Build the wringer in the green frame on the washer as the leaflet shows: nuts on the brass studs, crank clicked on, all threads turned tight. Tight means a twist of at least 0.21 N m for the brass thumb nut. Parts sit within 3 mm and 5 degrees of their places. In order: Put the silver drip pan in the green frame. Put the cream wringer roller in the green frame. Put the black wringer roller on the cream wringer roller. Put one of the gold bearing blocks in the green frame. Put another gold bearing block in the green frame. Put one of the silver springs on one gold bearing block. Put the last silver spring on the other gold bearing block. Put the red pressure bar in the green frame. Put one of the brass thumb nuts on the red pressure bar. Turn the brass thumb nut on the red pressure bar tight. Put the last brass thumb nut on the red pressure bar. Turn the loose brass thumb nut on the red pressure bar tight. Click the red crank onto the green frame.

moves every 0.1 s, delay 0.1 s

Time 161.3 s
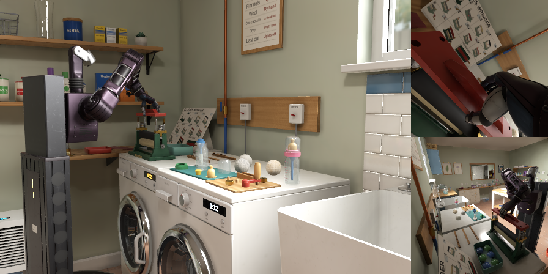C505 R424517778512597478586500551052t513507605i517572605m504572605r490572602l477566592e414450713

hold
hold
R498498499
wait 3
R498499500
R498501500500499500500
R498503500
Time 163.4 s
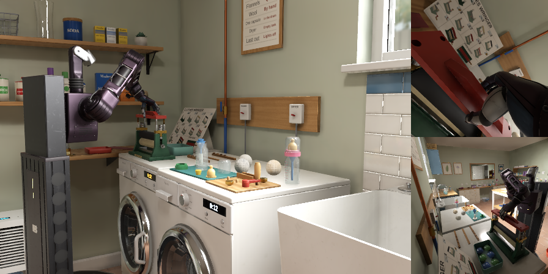C505 R424520778513597479585500553052t513507605i517572605m504572605r490572602l477566592e415451713

R498493500
R498489500
R498489500
hold
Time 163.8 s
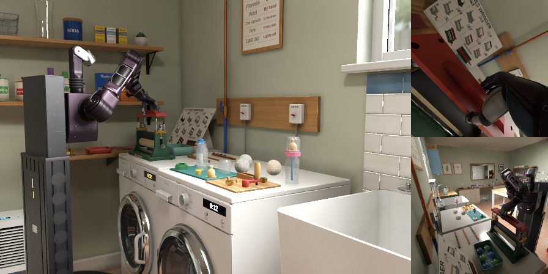C505 R424518778513597479585500553052t513507605i517572605m504572605r490572602l477566592e415451713

hold
hold
hold
hold
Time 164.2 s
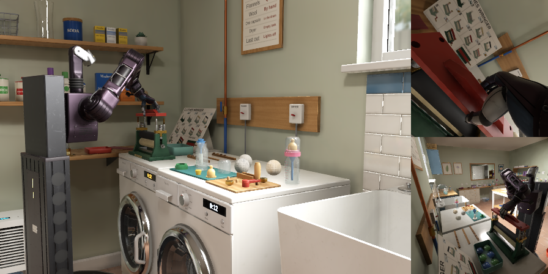C505 R424517778513597479585500553052t513507605i517572605m504572605r490572602l477566592e415450713

hold
R498499499
R498501499
R499503500501501501500
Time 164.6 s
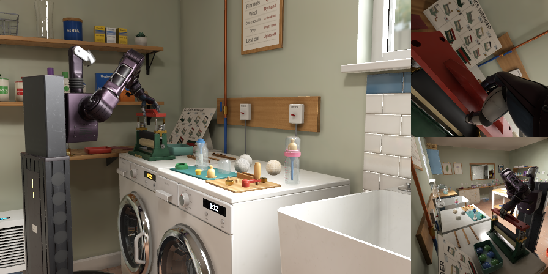C505 R424517778514597479585500553052t513507605i517572605m504572605r490572602l477566592e415450713

R499504500
R499504500
R498504500
R498505500
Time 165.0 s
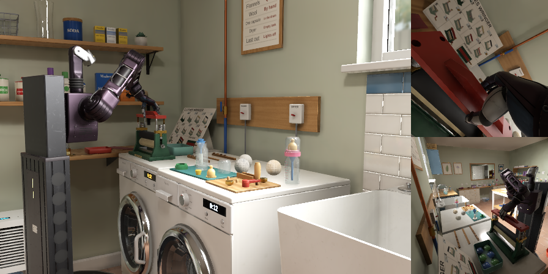C505 R424519778512597480585500552052t513507605i517572605m504572605r490572602l477566592e416451713

R498507500
R499506501500500500500
R499504501
R498504500
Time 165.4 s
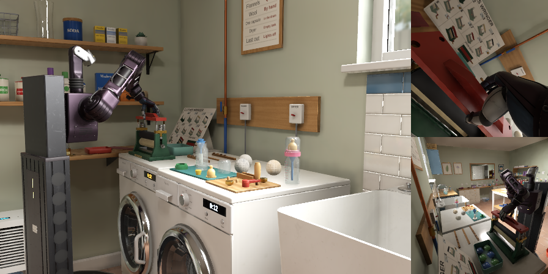C505 R424522778512597480586500552052t512507605i517572605m504572605r490572602l477566592e416452714

R498504501
R499504501
R498504501
R498504501
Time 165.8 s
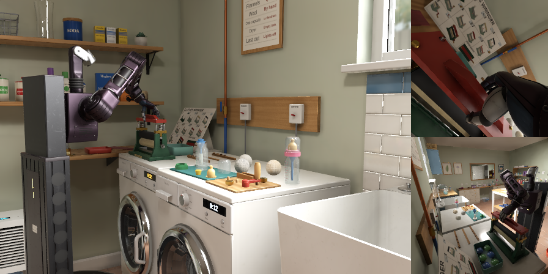C505 R424525778512597480586500552052t512507605i517572605m504572605r490572602l477566592e416453715

R499504501
R499503500
R498502501
hold
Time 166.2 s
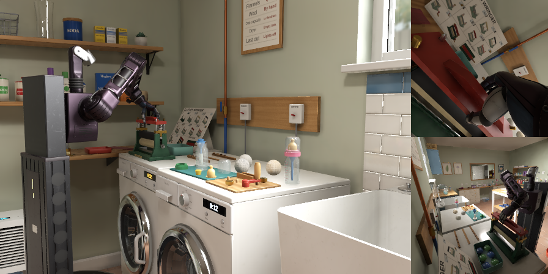C505 R424527778512597480586500552052t512507605i517572605m504572605r490572602l477566592e417454716

hold
R499498500
hold
hold
hold
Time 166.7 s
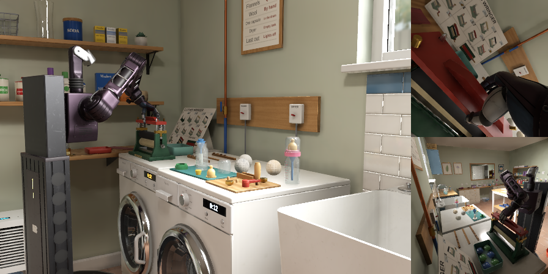C505 R424527778512597480586500552052t512507605i517572605m504572605r490572602l477566592e417454716

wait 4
Rt504552480i500470494r500493500
R499500500t501527496i500485499m500492499r500496500
Rt500499500i500501500m500501500r500501500
Rt500498500i500502500m500502500r500502500l500503500
Rt500496499i500504500m500504500r500504500l500504500
Rt501487498i500511500m500512500r500511500l500512498
Rt501484498i500515499m500515500r500513500l500514497
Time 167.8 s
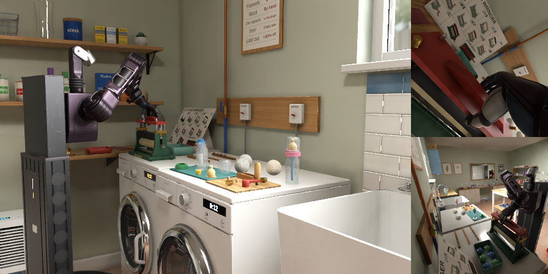C505 R424527778512597480586500552059t512503604i517575605m504575605r490575602l477570592e417454716

Rt501491500i500509500m500509500r500507500
Rt500500501i500499500m500499500r500501500
Rt500505502
Rt500505501
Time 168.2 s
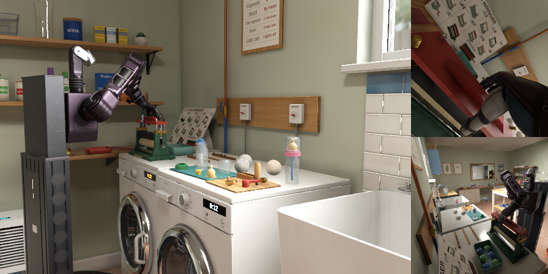C505 R424527778512597480586500552080t513492604i517584606m504585606r490584602l476583589e417454716

hold
hold
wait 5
R498490502
R498481504
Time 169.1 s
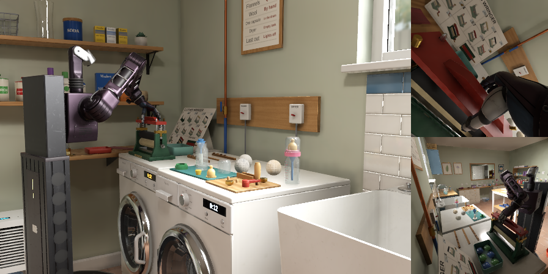C505 R424527778512597480586500552074t513496605i517582605m504582606r490584602l476583589e417454716

R503476499500499501500
R511477489500498503500
R525482474501497505500
R538489461500496507500e535494451
